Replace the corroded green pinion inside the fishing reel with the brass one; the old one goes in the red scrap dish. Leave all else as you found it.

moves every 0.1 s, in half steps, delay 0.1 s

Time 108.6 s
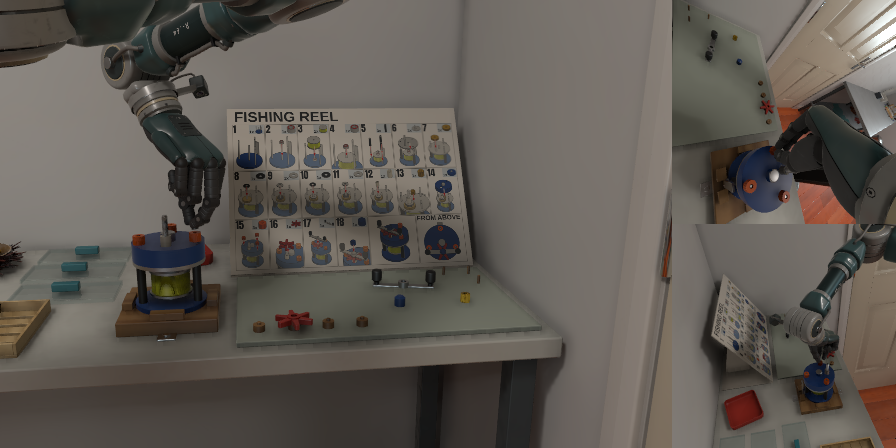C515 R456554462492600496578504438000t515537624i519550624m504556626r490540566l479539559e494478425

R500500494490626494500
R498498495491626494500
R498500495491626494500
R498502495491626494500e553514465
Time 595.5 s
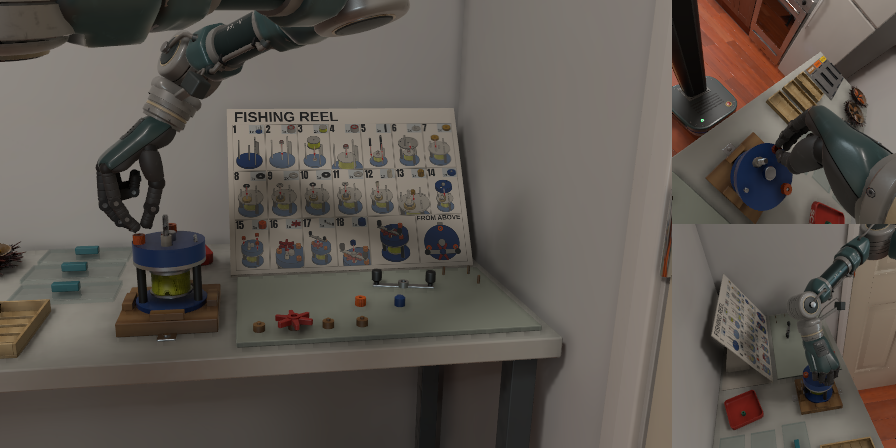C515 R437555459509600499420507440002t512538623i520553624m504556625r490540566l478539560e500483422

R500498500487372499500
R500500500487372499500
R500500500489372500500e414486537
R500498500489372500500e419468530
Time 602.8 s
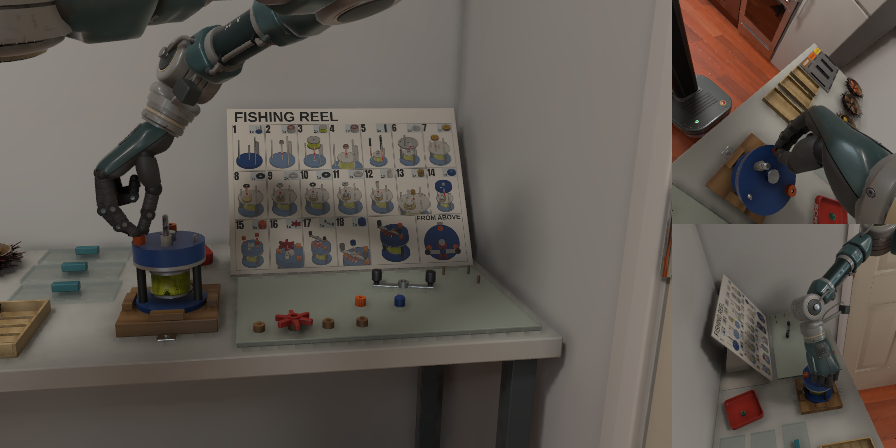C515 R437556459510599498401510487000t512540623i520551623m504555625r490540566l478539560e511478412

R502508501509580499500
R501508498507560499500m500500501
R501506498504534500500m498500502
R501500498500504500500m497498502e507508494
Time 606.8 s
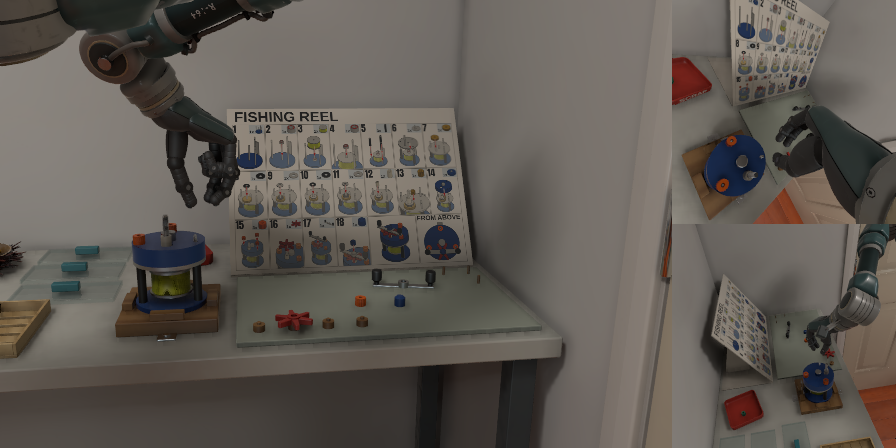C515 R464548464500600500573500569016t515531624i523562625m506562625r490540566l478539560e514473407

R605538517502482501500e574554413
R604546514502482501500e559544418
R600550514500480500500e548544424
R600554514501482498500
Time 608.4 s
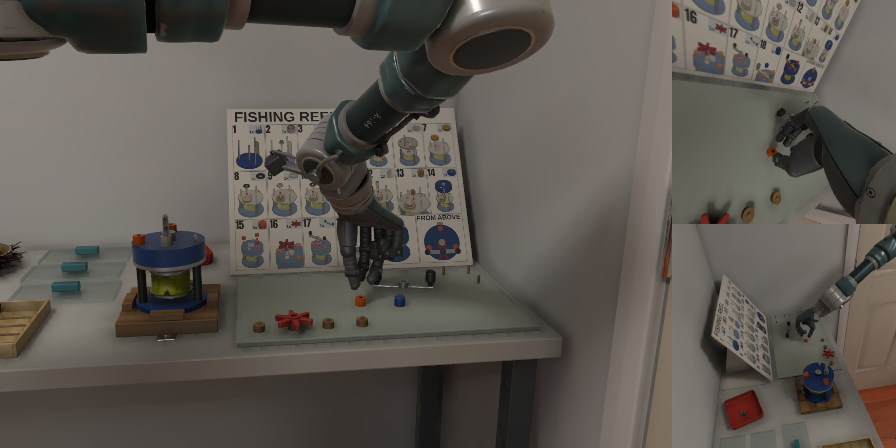C515 R513577471500600500552500586016t515531624i523562625m506562625r490540566l478539560e530489383

R497498497
hold
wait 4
R499516497
R497532497
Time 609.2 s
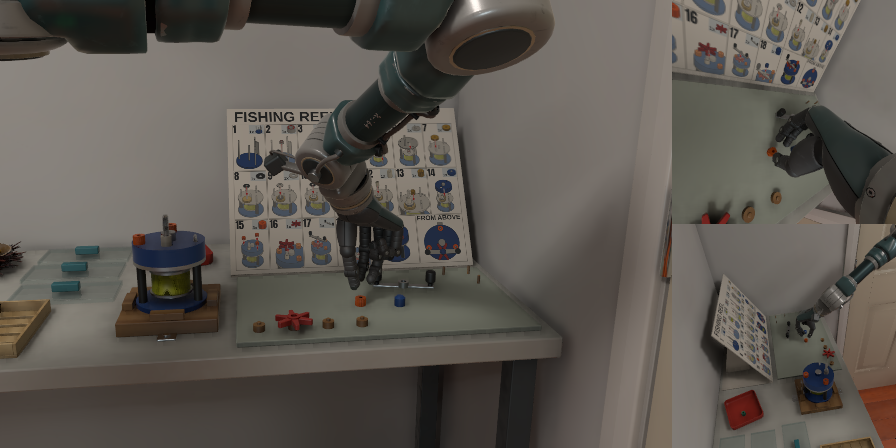C515 R513578471500600500552500586016t515531624i523562625m506562625r490540566l478539560e530489383

R498536495
R499526497
R499512497
hold
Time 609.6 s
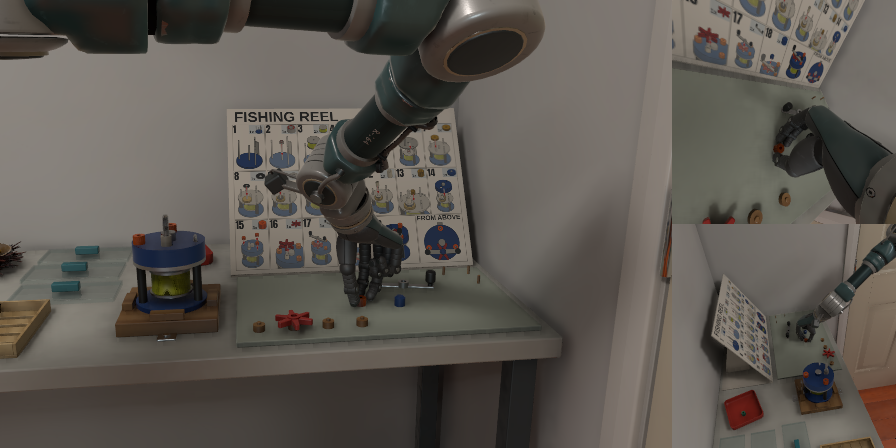C515 R513584471500600500552500586016t515531624i523562625m506562625r490540566l478539560e529490386

R497498497
hold
Rt500503500i500498500m500498500
Rt500506500i500496500m500495500
Ri500496500
Rt500505500i500496500m500495500
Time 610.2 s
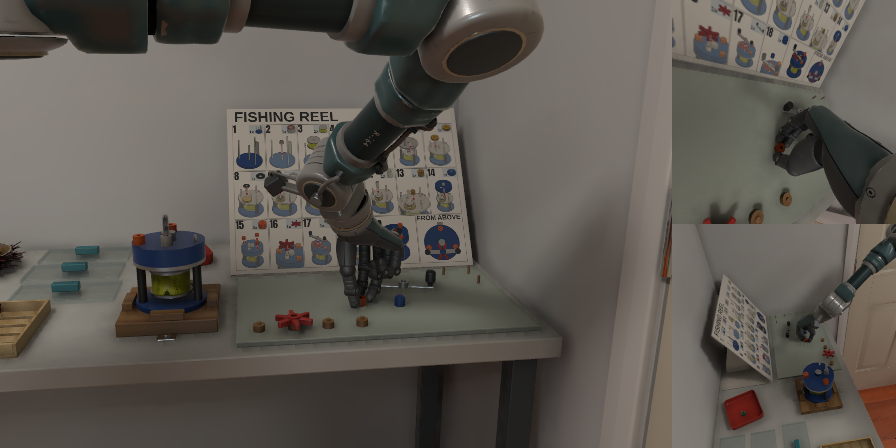C515 R513584471500600500552500586010t515534625i523560625m506559625r490540566l478539560e529490386

Rt500502499i500499500m500499499
Rt500507497i500498499m500498498r500500499l501500499
Rt501508497m500497498r500500497l501500497
Ri499497499
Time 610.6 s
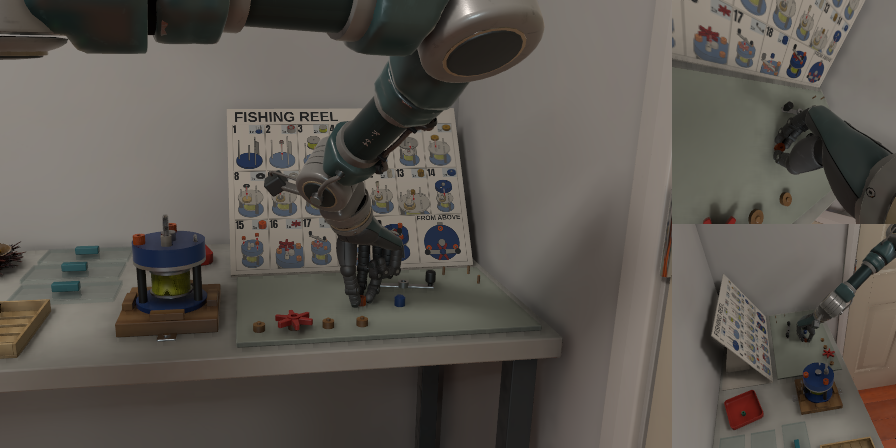C515 R513584471500600500552500586008t515536624i524559625m506559625r490540565l479539558e529490386

Rm500496499r500500497l500500497
Ri499496499r500500497
Rr500500497l500500498
Rr500500497l501501498
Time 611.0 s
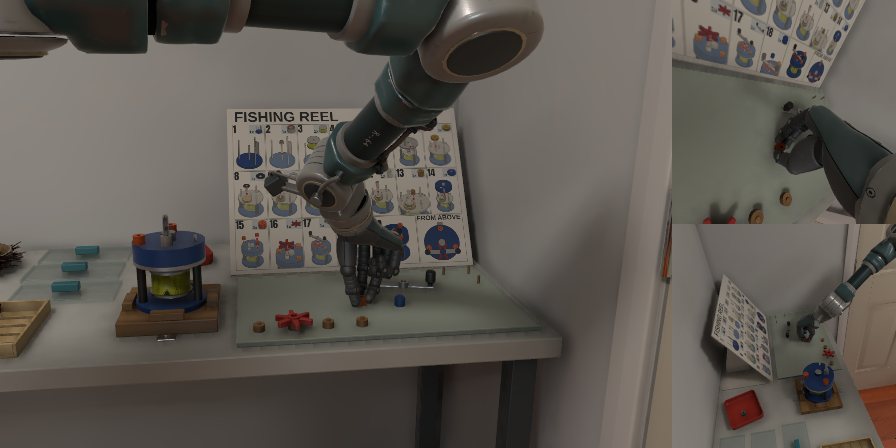C515 R513584471500600500552500586008t516536624i524559625m506558625r490540561l479539555e529490386

hold
Rr500501498l500501498
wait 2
R499484497t500506498r499502499
R494468498
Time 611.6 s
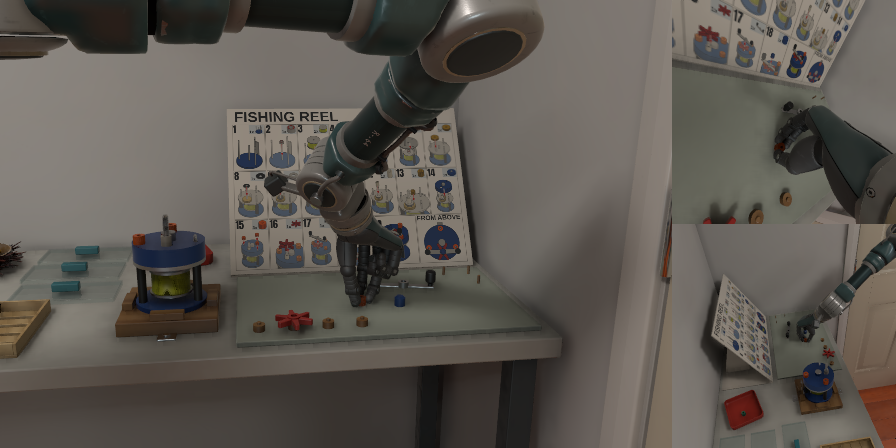C515 R513584471500600500552500586008t515536624i524559625m506558625r490541558l479541552e529490385

R483446495500494500500
R464434492500484500500
R444422490500472500500
R430420487500462500500
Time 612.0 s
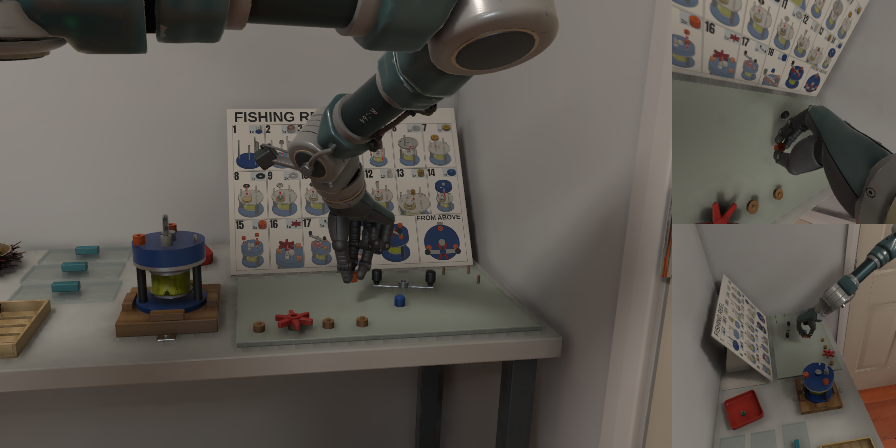C515 R507571470500600500543500590008t515536624i524558625m506558625r490542557l478541552e531489380

R422418486500456500500
R418422484500452500500
R414428485500448500500
R407436484500448500500
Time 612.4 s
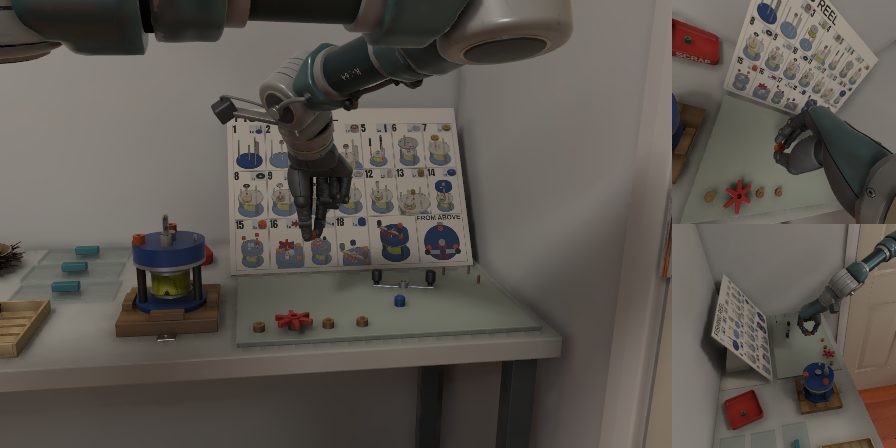C515 R490555467501600500511500599008t515536624i523558625m506558625r490542557l478541552e533488375

R402450482499448502500
R393464481499450502500
R392480480500452500500
R392494480500458500500e482484545
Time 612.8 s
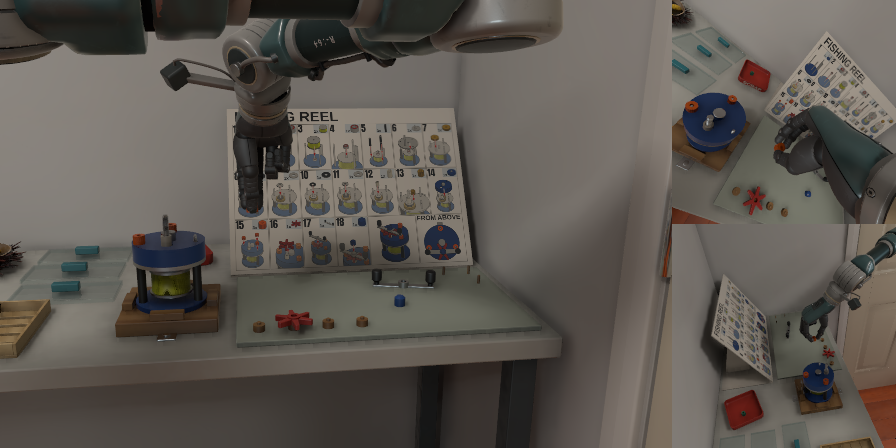C515 R470548464500600500476500597008t515536624i523558625m506558625r490542557l478541552e531486380

R410512483500468500500e481488546
R434524486499480502500e482492538
R463522490499490502500
hold
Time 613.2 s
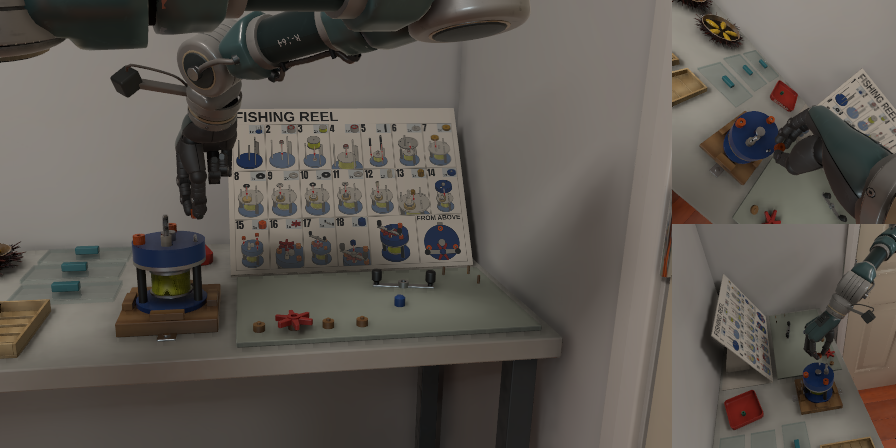C515 R455551462500600500460500592008t515536624i524558625m506558625r490542557l478541552e528484388

hold
hold
hold
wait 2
R501510498
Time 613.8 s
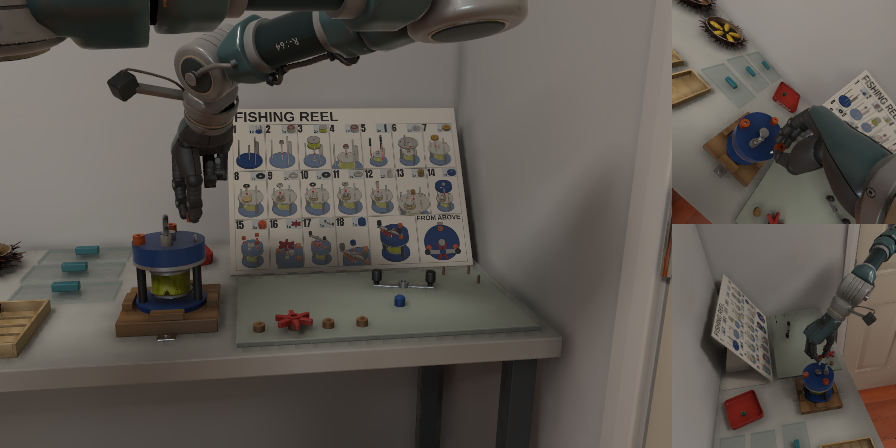C515 R455551462500600500460500592008t515536624i523558625m506558625r490542557l478541552e528484388

R503520499
R503518499
hold
hold
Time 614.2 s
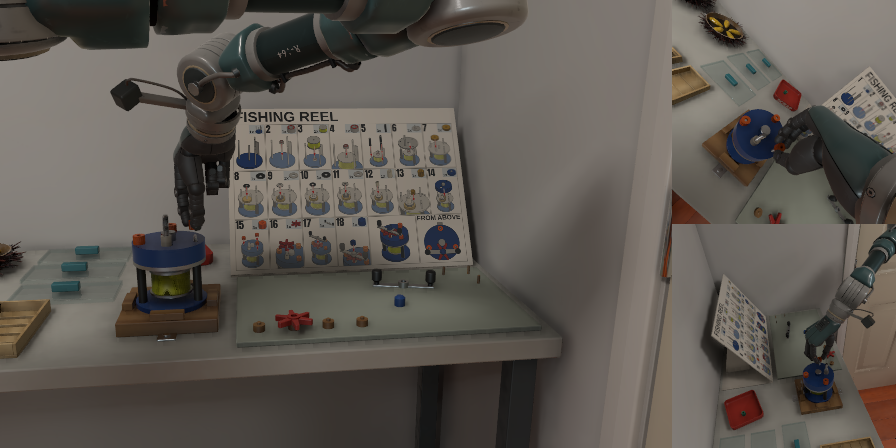C515 R456554462500600500460500592008t515536624i524558625m506558625r490542557l478541552e528485389

hold
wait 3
R497504497
R497506497
R497506497
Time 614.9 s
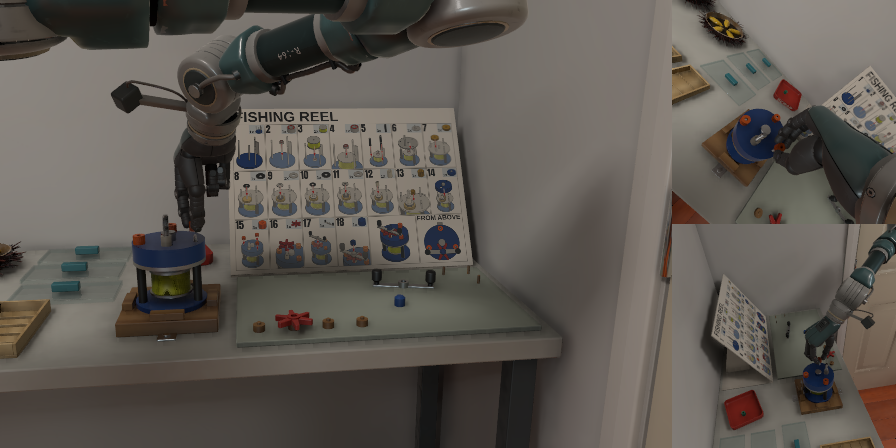C515 R456555462500600500460500592008t515536624i523558625m506558625r490542557l478541552e528485389

R497502497
R497502497
hold
R500500496
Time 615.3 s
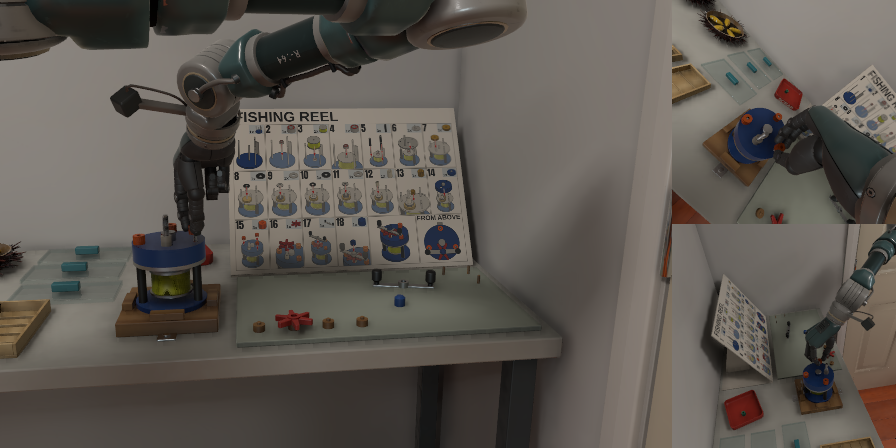C515 R456556462500600500460500592008t515536624i524558625m506558625r490542557l478541552e527485389

hold
R501500498
hold
R497500501
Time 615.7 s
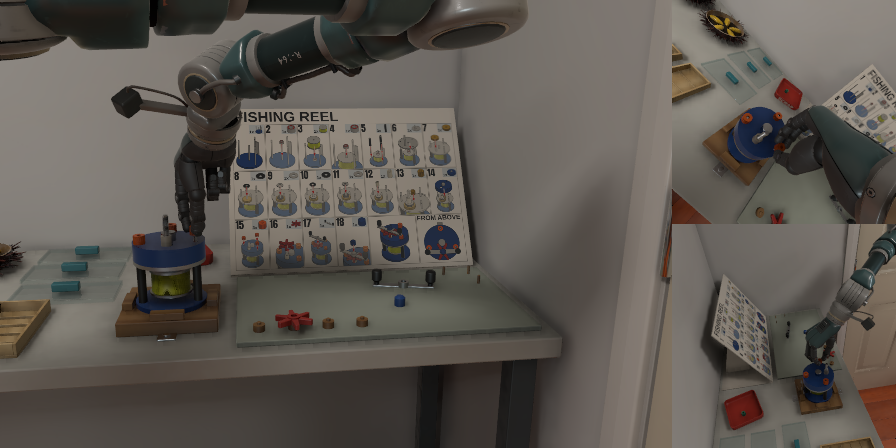C515 R456556462500600500460500592008t515536624i523558625m506558625r490542557l478541552e528485389

hold
R496500499
R497500497
hold
R497500497
R498502495
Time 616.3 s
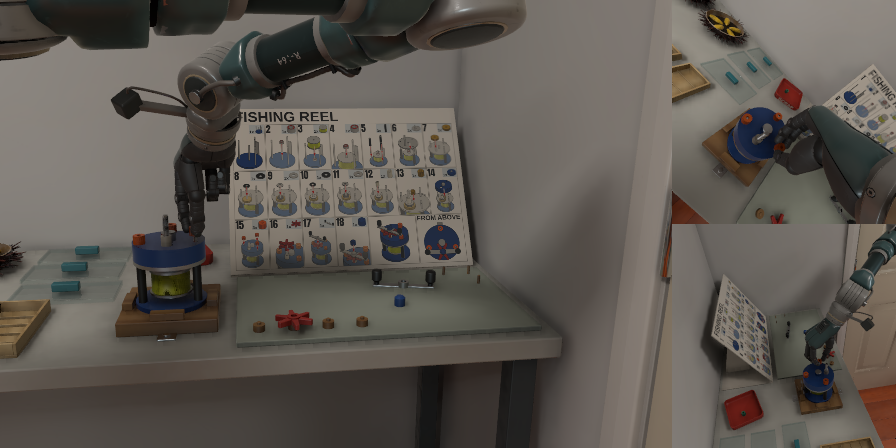C515 R456556462500600500460500592008t515536624i523558625m506558625r490542557l478541552e527485389

hold
R499500497
hold
R498502499
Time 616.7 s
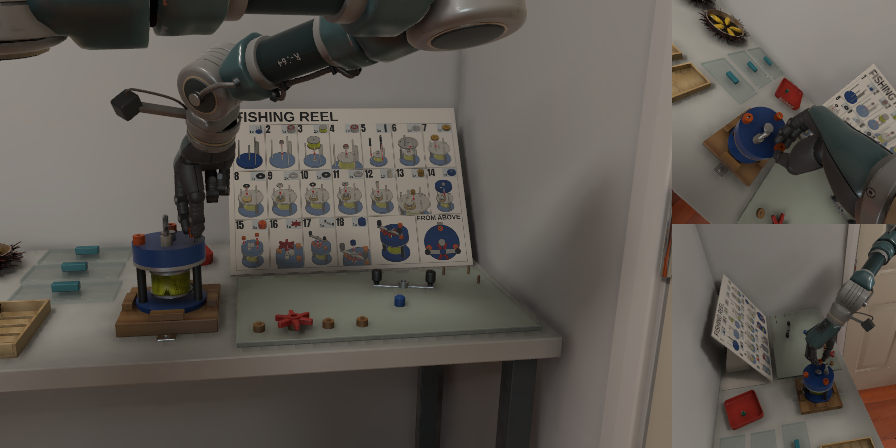C515 R456557462500600500460500592008t515536624i523558625m506558625r490542557l478541552e527485389

R499504497
hold
Rt500506499m500496498
hold
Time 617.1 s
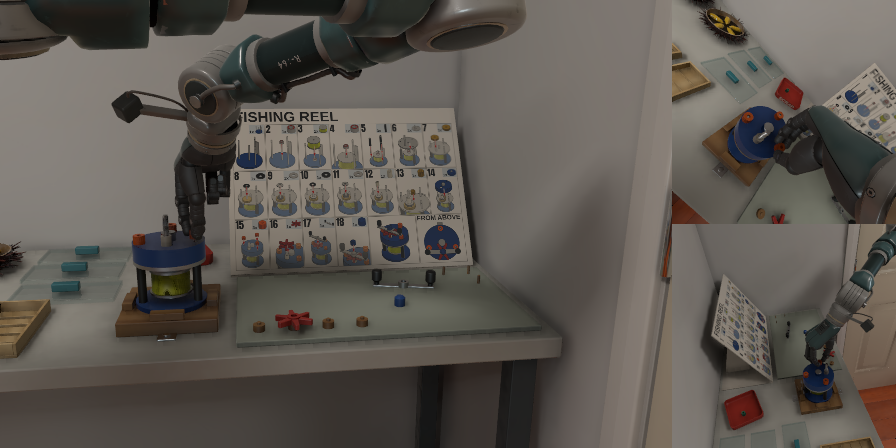C515 R456557462500600500460500592008t515536624i524558625m506558625r490542557l478541552e527486389

hold
hold
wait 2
R497502497
R497504497500504500500
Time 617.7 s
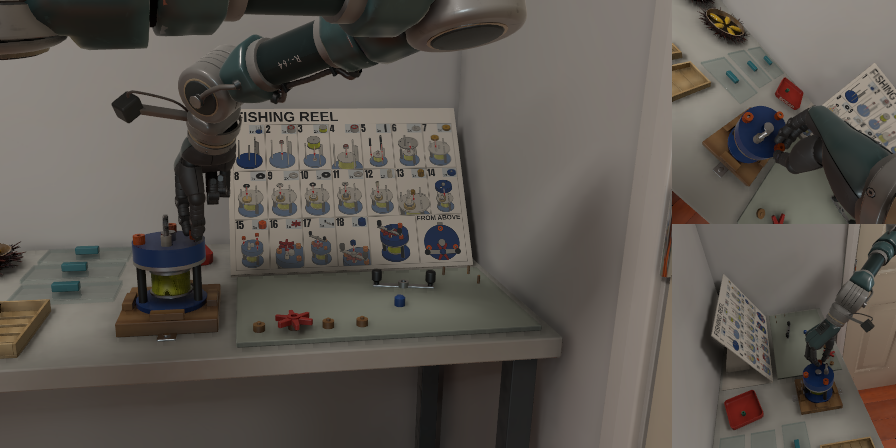C515 R456557462500600500460500592008t515535625i523558625m506558625r490542557l478541552e527486389

R497504497500528500500
R497500497501554498500
R496500499501568498500
R498500499501572498500
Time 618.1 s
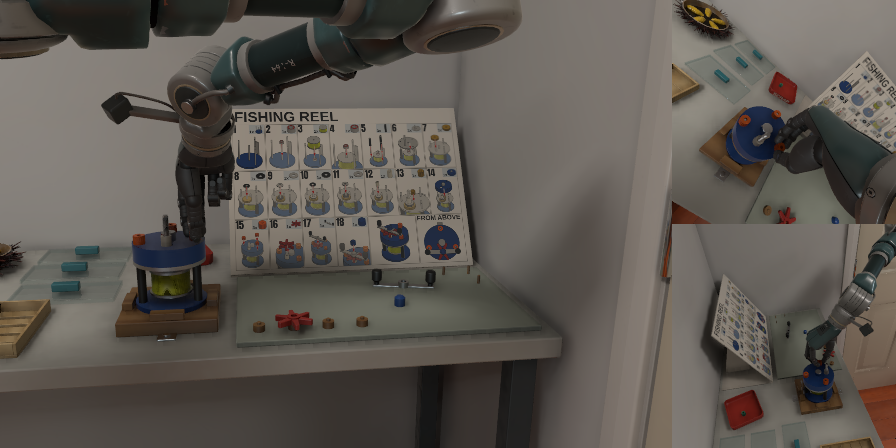C515 R456558462500600500483500599008t515536625i524558625m506558625r490542557l478541552e525486393

R498500499500574500500e469496550
R498500499500574500500
R498500499501572498500
R499500497501568498500
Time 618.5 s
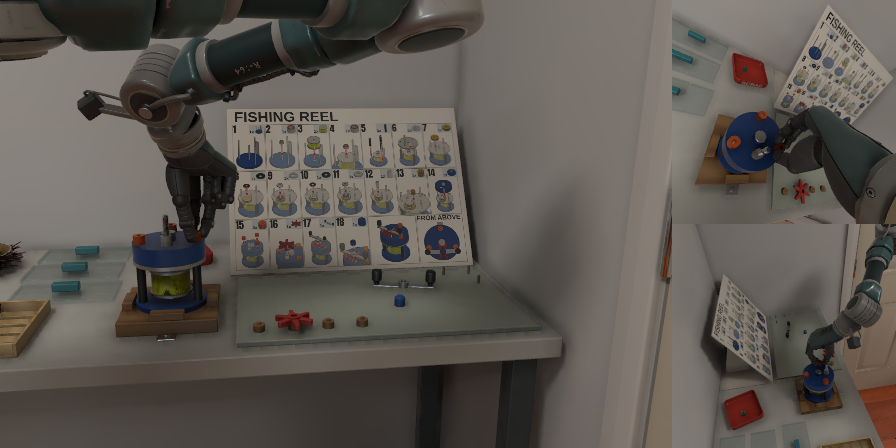C515 R456558462500600500533500594008t515535625i523558625m506558625r490542557l478541552e518486404

R499500497500544500500
hold
hold
hold
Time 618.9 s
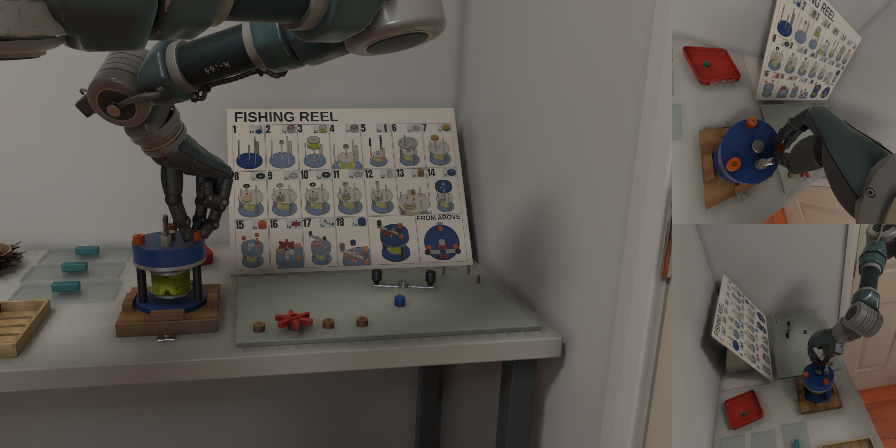C515 R456558462499600500556500583008t515535625i523558625m506558625r490542557l478541552e515487409

Rt501506498i500498499m500498499
Rt500502500i500499500m500499500
Rt500499500i500501500m500501500
Rt500499500i500501500m500501500
Rt500498500i500502500m500502500
Rt500498500i500502500m500502500
hold
Rr500500501l500500501
Rr500499504
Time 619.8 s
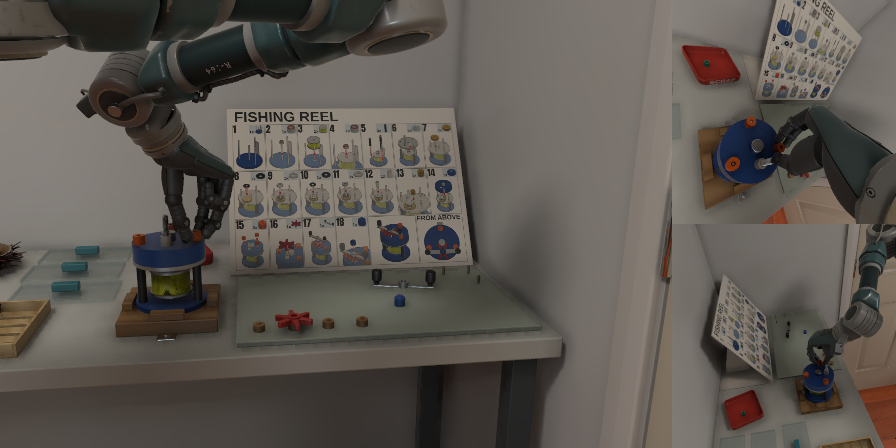C515 R456558462500600500556500583014t515532625i524561625m506561625r490542558l478541553e515487409

Rl501498503
Rm500501500r500500504l501498503
Rt500500499r500501503l501498503
R496496499r500500502l500500502
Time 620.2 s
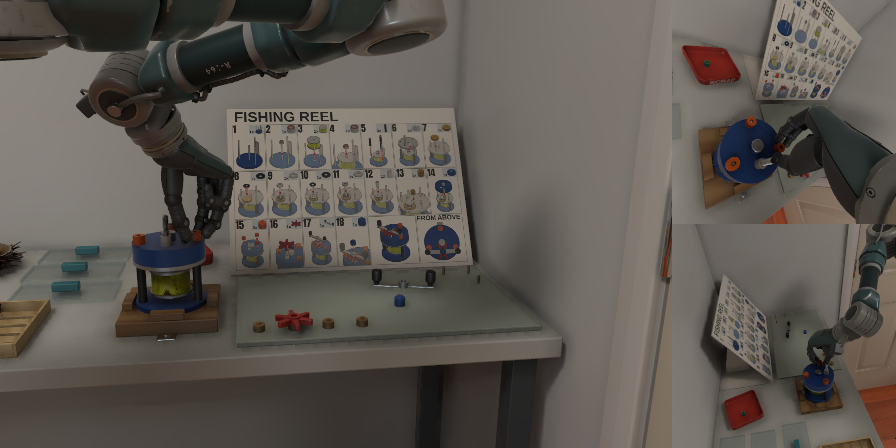C515 R456558462500600500556500583014t515532625i524561625m506561625r490541563l479539556e515487409

R496488499r500500502l500500502
R498480499
R500480500499500502500l500500502
R499484502497494503500r500499501
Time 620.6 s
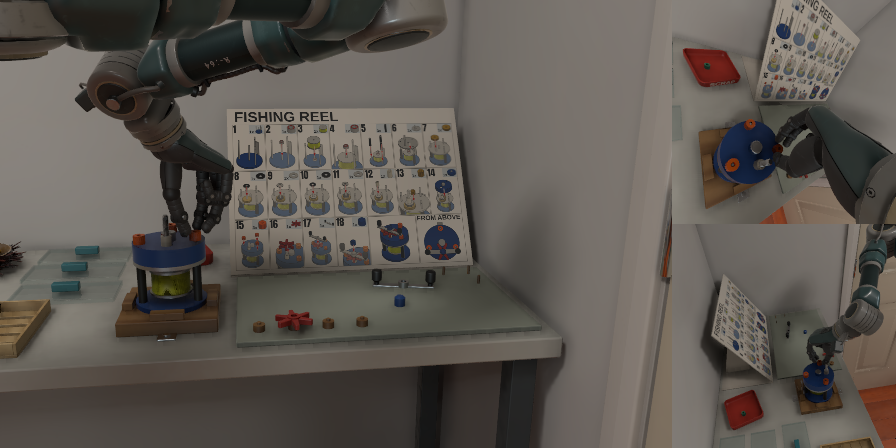C515 R456555462499600500556500583015t515532624i524561625m506562625r490541565l478539558e515486408

R497492501498464506500
R499496497499430508500r500499501
R502498494501408509500e558502415
R502498494503404510500
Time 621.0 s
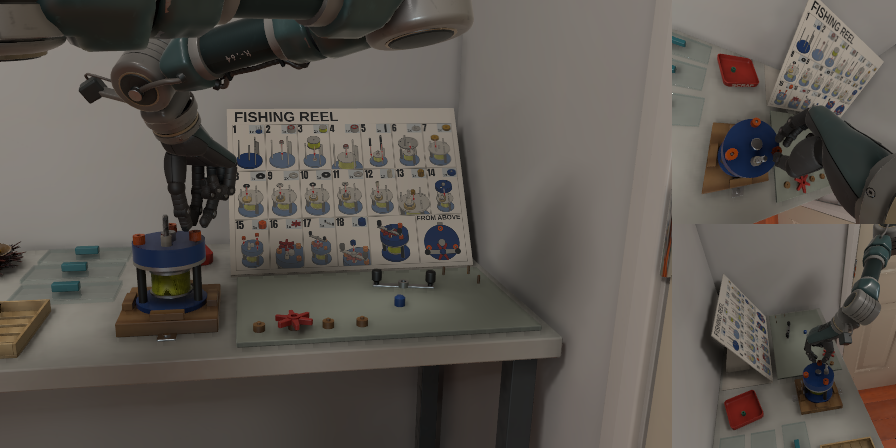C515 R456554463495600497519504598015t515532624i524561625m506562625r490540566l478539559e523486397

R498500495503410510500
R497500497503418510500
R498496499503438508500
R500496500505468504500
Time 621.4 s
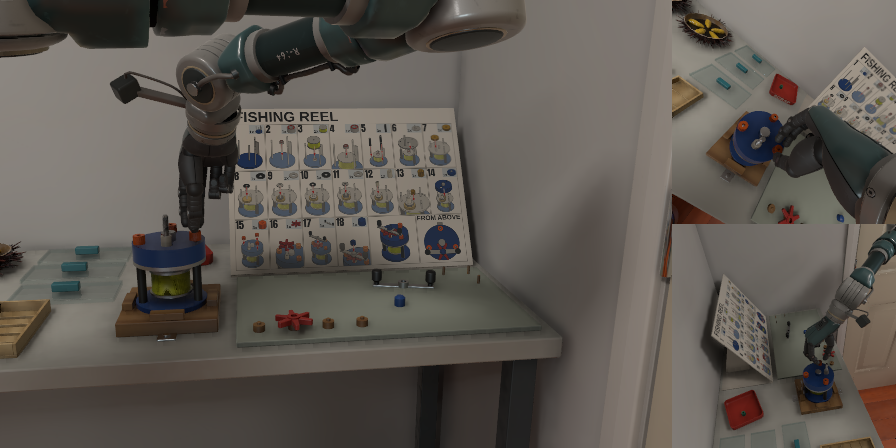C515 R456554462492600495464502593015t515532624i524561625m506562625r490540566l478539559e528486388

hold
hold
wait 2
Rt500501501i499498500m499498500
hold
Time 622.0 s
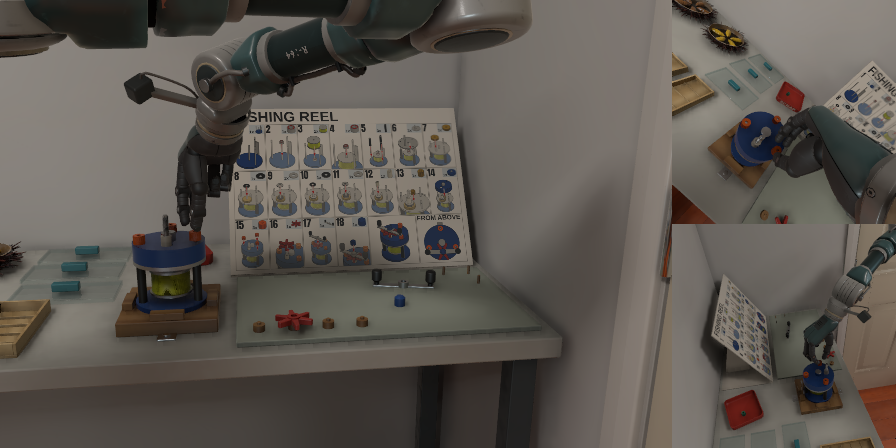C515 R456554462492600496460500592014t515532624i524560625m506561625r490540566l478539559e528486387

Rt500502500
Rt500504500i499498500m499498500
hold
Rm499498500
Ri499499500m499498500
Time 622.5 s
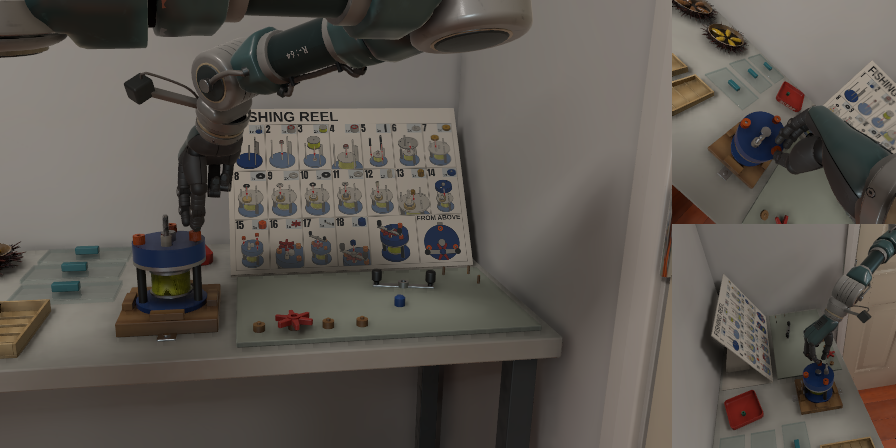C515 R456554462492600496460500592007t515536625i522558625m504558625r490540566l478539559e528486387

hold
Rm500498500
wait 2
R497508497
R497516497500502500500
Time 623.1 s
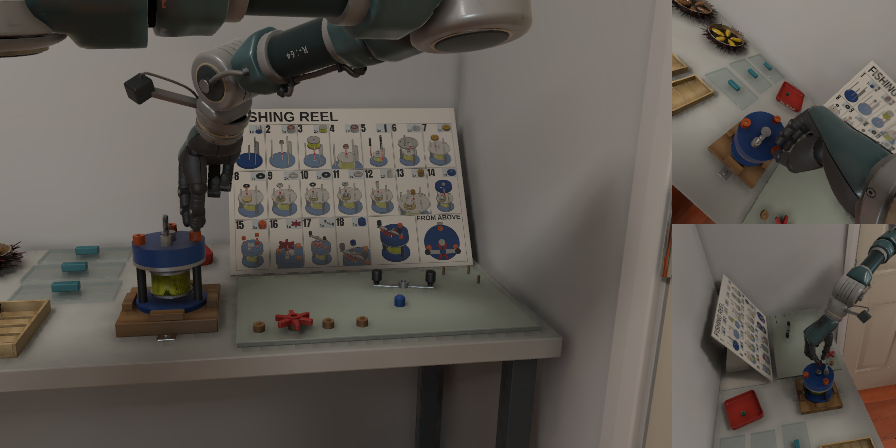C515 R456554462492600496460500592005t515536625i521557625m504555625r490540566l478539559e528486387

R497514497498520499500
R499508497494544498500m500502502
R498508495493570497500m500504503
R499508497491590496500m500505504
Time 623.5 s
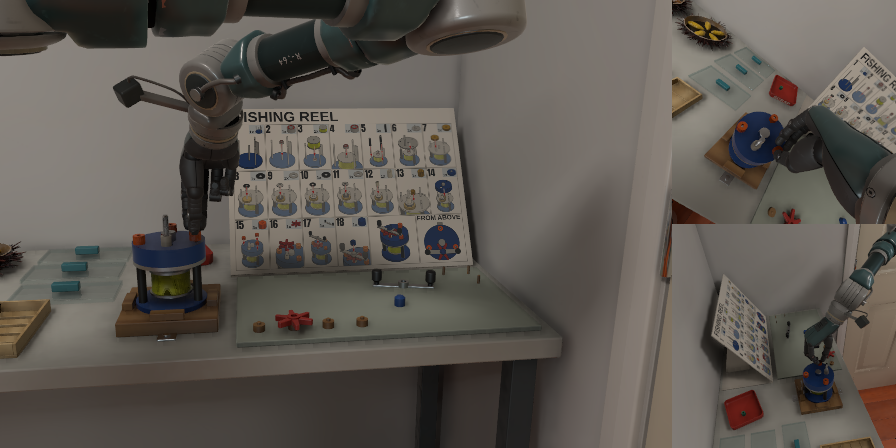C515 R456555463491600496486503599005t515536625i521557625m504554624r490540566l478539559e527487390

R499510497490604494500m499506505e458498572
R499510497488616493500m499507505e441496588
R499510497488624493500m498509505e426498597
R500510496488628493500m498512505e420502591
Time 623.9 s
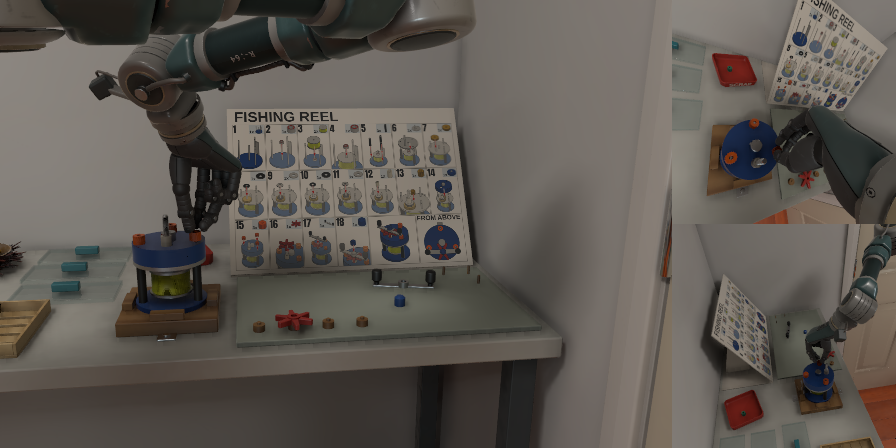C515 R456555463491600496559509580004t515536625i521557625m504553625r490540566l478539559e516486407

R500510496488626493500m499514506
R500510496488626493500m499516506e425510569
R500512494488626493500m500517506
R500512494488628493500m501516505
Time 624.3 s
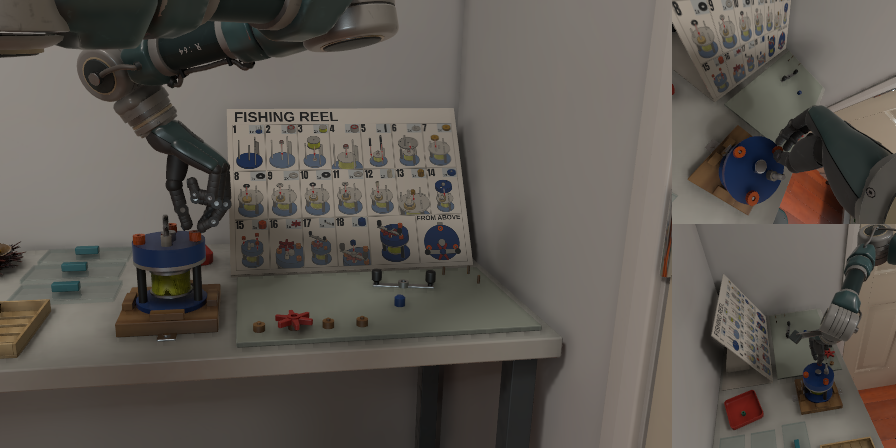C515 R456555463491600496599509505006t515536625i521557625m504557625r490540566l478539559e502487421

R502512494488628493500
R502510494490628494500m500513505
R503510493490626494500m499510505
R501510492491626496500m497506504
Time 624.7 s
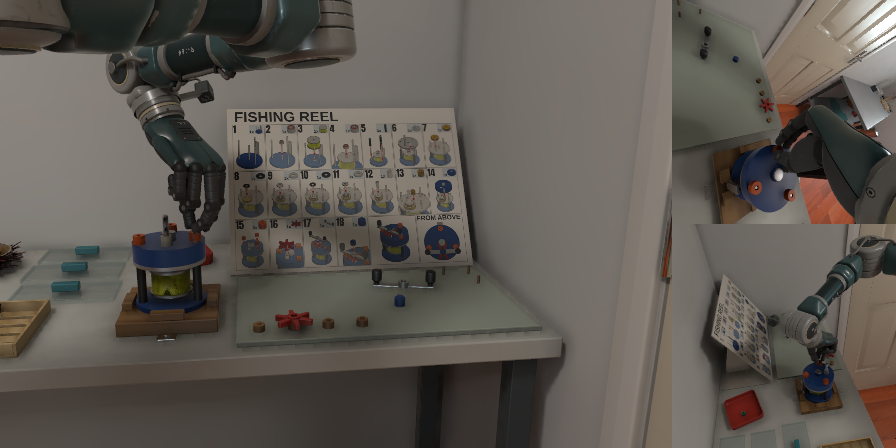C515 R456555463492600496567502426007t515536625i521557625m505558626r490540566l478539559e495492425

R499510491491626496500m497503504
R497510492489628496500m497501503e516460493
R496510494490628494500m498502503
R496508499490630492500t500501500m500505504
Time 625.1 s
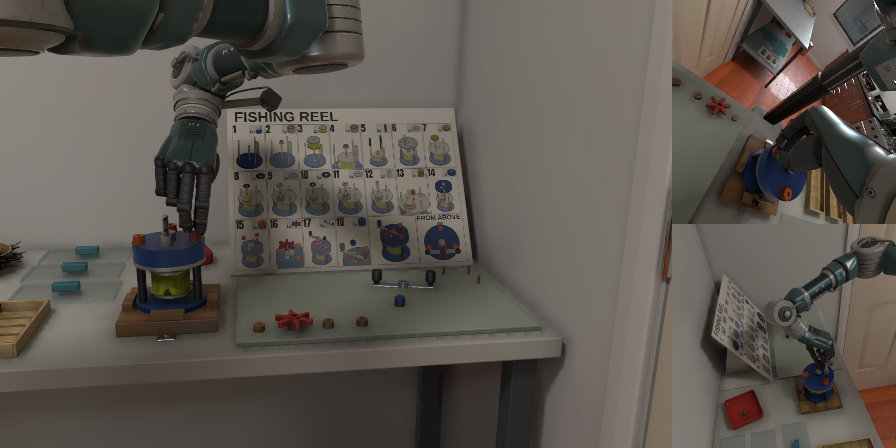C515 R456556462492600496487495401005t515536625i521557625m502555626r490540566l478539559e498489423

R498508495489630496500m502505502
R499500493491628496500t501502499m502499498
R497500492491628496500t501503498i499499500m502497496
R495500496491626494500t501503498i499498500
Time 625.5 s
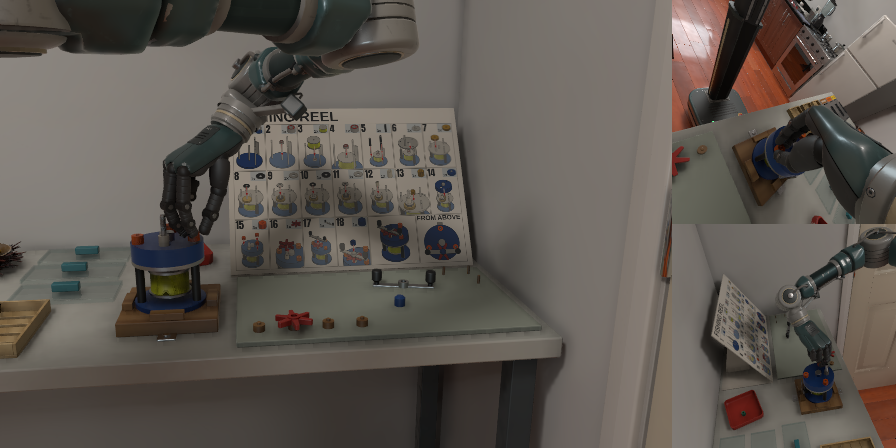C515 R457557462492600496415491449007t515537624i521557626m504561628r490540566l478539559e513490410

R494500498491622494500t500501500i499498500m501494496
R498500499491618494500
R498500499493600497500t499502501i499499499m500495497
R498500499496564500500t499503500i500500499
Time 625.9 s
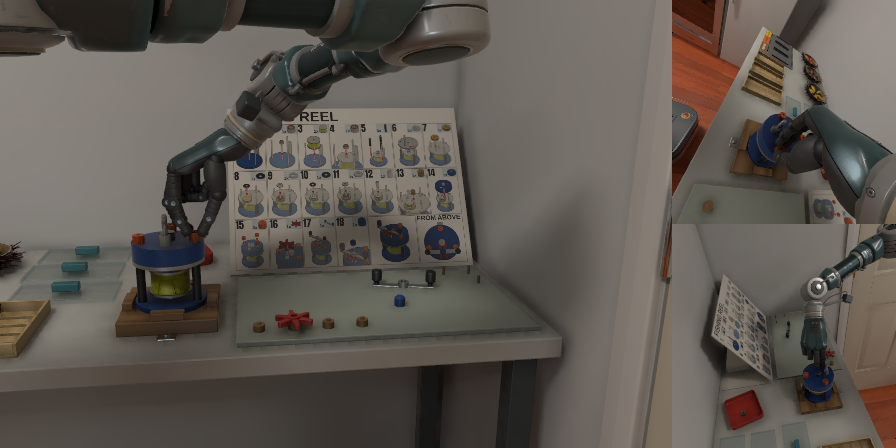C515 R456556462492600495404494526007t516536625i520556625m505559626r490540566l478539559e525489394

R498498499500524500500t499504500i500501499m500495496
R498488499502492501500t499505499i501503500
R499480497504462501500
R499484497506422502500t499500499i500500501
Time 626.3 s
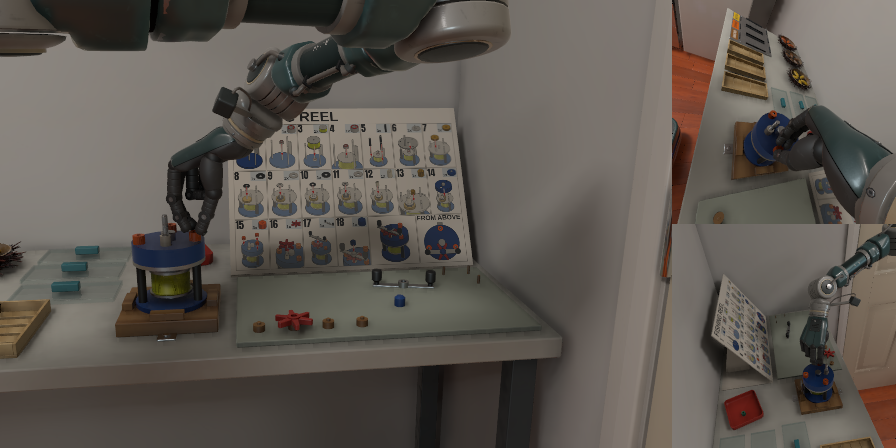C515 R456555462491600496404493526002t515539625i521558625m505555622r490540566l478539559e525488393

R499494497509388504500
R498498499510374506500
R498498499510370506500
R499498497511370504500
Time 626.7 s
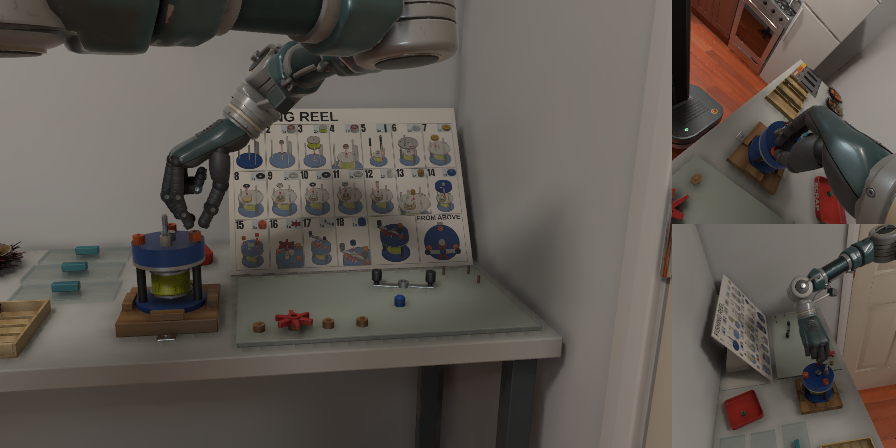C515 R456554462491600496415491448004t514537624i521557626m505554622r490540566l478539559e514491409

R499498497509370504500
R499498497509372504500
R498498499509372504500
R498498499511372504500
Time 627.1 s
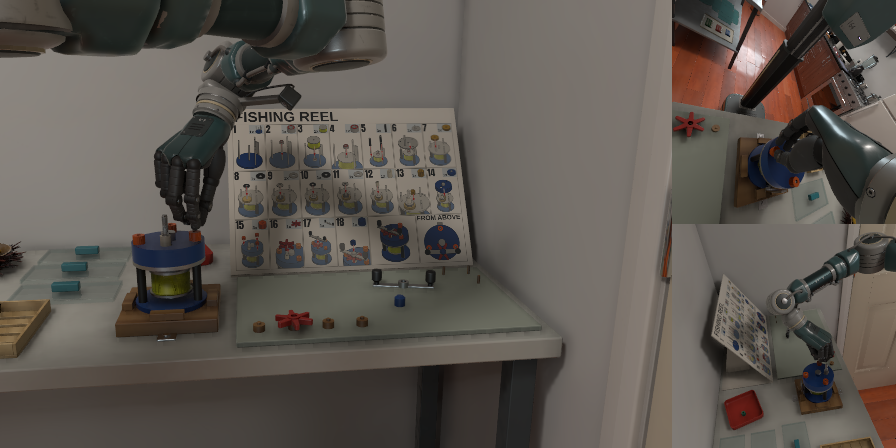C515 R456554462491599496488495401004t514537624i521557626m505554622r490540566l478539559e500491422

R498498499512370503500
R498498499512370503500
R498498499510370502500
R498498499509372504500
